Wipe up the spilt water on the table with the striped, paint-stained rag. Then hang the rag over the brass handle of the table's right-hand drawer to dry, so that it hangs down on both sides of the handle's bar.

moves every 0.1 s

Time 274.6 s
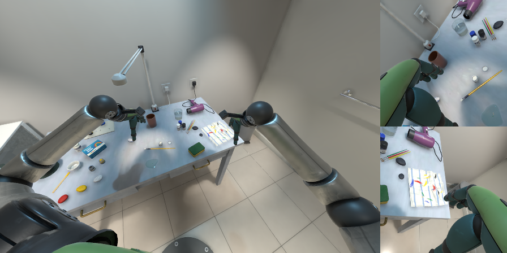C544 R551607353500600500506500600096t515488623i521606624m504606625r487607622l472604602e602592270 L441603356501600500493500400096t515512623i521394624m504394625r487393622l472396602e376588283

Lr500501500
R502502499501499500500 L503501501t500494501i500506501m500506500r500506500l500504502
R504504497502498501500 L508504503t500489501i500511501m500512500r500512500l500509504
R509510495504495502500 L517508507500501500500t500488501i500512501m500512500r500512500
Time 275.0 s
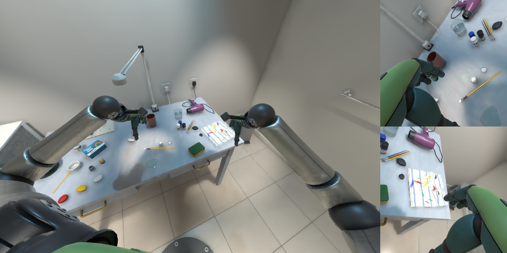C544 R552608353499600502504498600096t515488623i521606624m504606625r487607622l472604602e603593268 L443604357501600500492500400086t515504624i521403626m504402625r487402622l472402605e376588284

R513516492507492503500 L528512511t500487500i500512500m500512500r500512500
R518522489509489503500 L538516514500501500500t500488500i500511500m500512500r500512500l501506503
R520525487510487504500 L543519516500502500500t500494500i500502500m500502500r500506500l501507503
R522527485511487505500 L547522518500502500500t501479499i500510500m500506500r500505500l501509502
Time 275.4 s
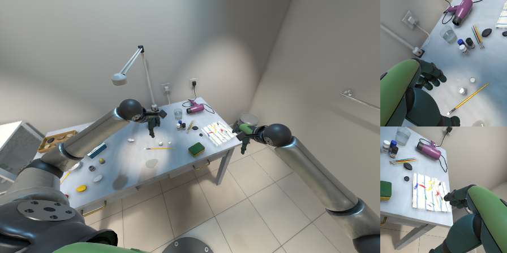C544 R560618348493599515487484598096t515488623i521606624m504606625r487607622l472604602e612600253 L460612363501600499490499400064t515492624i521413626m504412625r488414622l473410609e386593296

R522527485512487505500 L548522518501502500500t500497500i500503500
R522526486512486505500 L548521517501502500500t500487499i500508500m500506500l500503500
R521525487512486505500 L547521517500502500500t499507500i500499500m500502500r500501500
R521526486512486505500 L547521518500502500500
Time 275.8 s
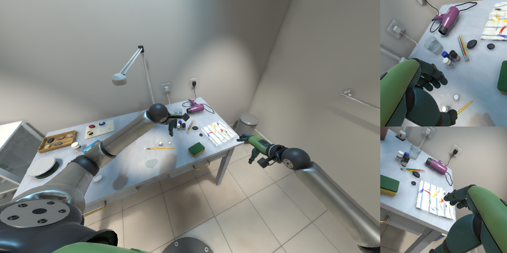C544 R567628343483594528471468590096t515488623i521606624m504606625r487607622l472604602e621604233 L478620370500600499488499401047t515481624i521420626m504418625r488416622l473414609e406604306

R522528486512486505500 L548522518501502500500
R521524488511487505500 L544520516501502500500
R519521490509489504500 L538517514
R518520491509490503500e490519483 L536516514500501500500
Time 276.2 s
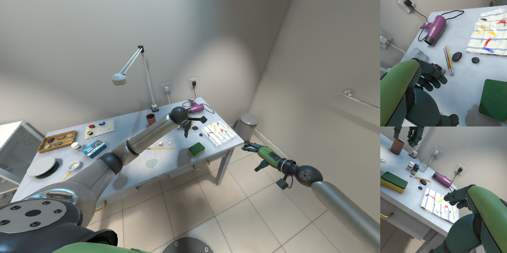C544 R577639338469587538457451576096t515488623i521606624m504606625r487607622l472604602e626601222 L499629378500600500485500401056t515489624i521418626m504417625r488416622l473414609e423609312

R519523489510488504500e478533484 L539518515501502500500
R520526487511487504500 L544520516501502500500
R520525488511487504500 L547522517500502500500
R517521490510489504500 L547521518
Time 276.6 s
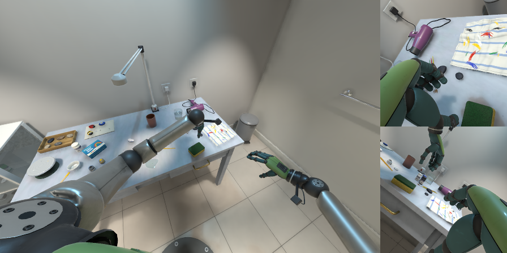C544 R584648333458579544449439561096t515488623i521606624m504606625r487607622l472604602e616614217 L515637385500600499482499402056t515489624i521418626m504417625r488416622l473414609e441610316

R512515493508492503500 L547522518501502500500
R508510495505495501500 L547523517
R503504498 L542526516501501499500
L537530515501501499500
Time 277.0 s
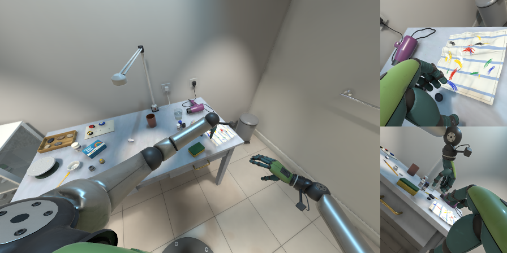C544 R588653331452574546446433551096t515488623i521606624m504606625r487607622l472604602e612618219 L535647392499600500480500402056t515489624i521418626m504417625r488416622l473414609e461607318

L531533512500501500500
L524532509
L516526506
L509517504501500499500
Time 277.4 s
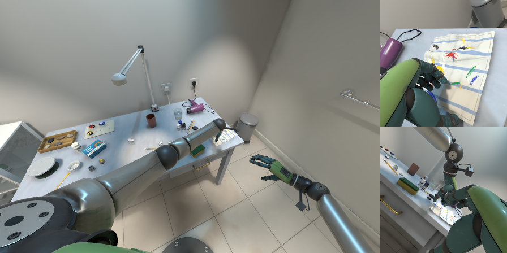C544 R588653331452574546446433551096t515488623i521606624m504606625r487607622l472604602e612617219 L546660397499600499479499402056t515489624i521418626m504417625r488416622l473414609e477602317

R500500500 L503508502
hold
hold
L500500500
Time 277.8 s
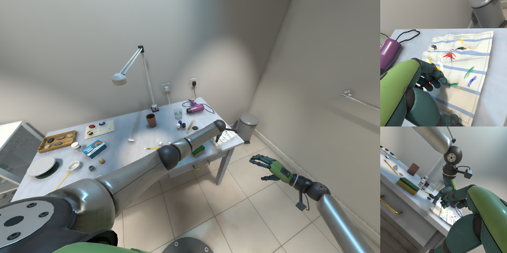C544 R588653331452574546446433551096t515488623i521606624m504606625r487607622l472604602e612617219 L547662397500600500479500402056t515489624i521418626m504417625r488416622l473414609e479602316

hold
L500504500
L500509501
L501514501
